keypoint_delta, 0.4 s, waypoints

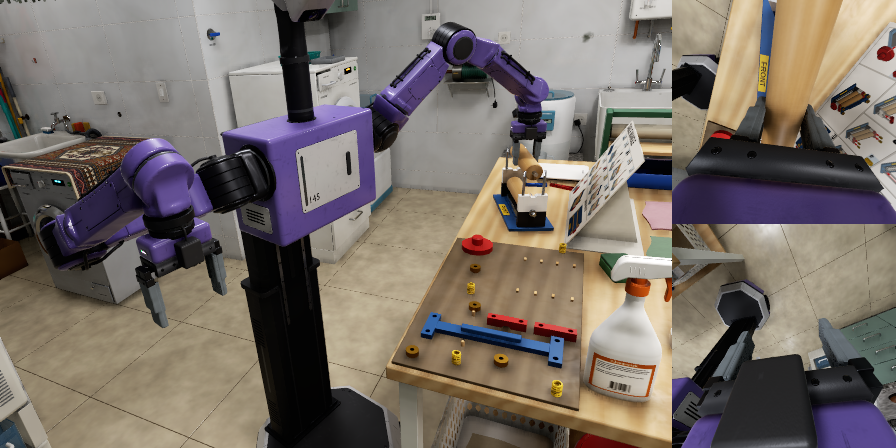R -259 390 610, 0 100 0, -68 0 -73, 94. L 555 480 1417, 0 100 0, 99 0 -14, 49. Base. Camera 661, -4 42 91, 100 9 0

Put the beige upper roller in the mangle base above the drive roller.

R499501499 L499530500492499502510500499 B500500500
